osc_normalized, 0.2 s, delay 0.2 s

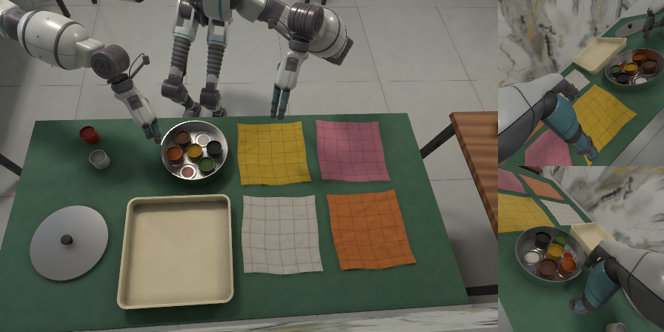R 660 75 925, 0 1 -100, 73 68 1, 47, tips 21 12 154, 21 104 154, 9 54 93. L 478 480 1010, 0 0 -100, -100 0 0, 119, tips 21 13 152, 30 -130 154, 6 -130 154. Base. Camera 1148 477 1850, -43 -5 -90, -22 97 5

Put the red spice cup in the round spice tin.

[0.023, -0.268, 0.003, -0.004, 0.004, 0.075, 0.15, 0.000, -0.008, 0.000, 0.000, 0.000, 0.000, 0.000, 0.000, 0.000, 0.000, 0.000, 0.000, 0.000, 0.000, 0.000, -1.00, 0.000, 0.000, 0.000, 0.000, 0.000, 0.000, 0.000, 0.000, 0.000, 0.000, 0.000, 0.000]
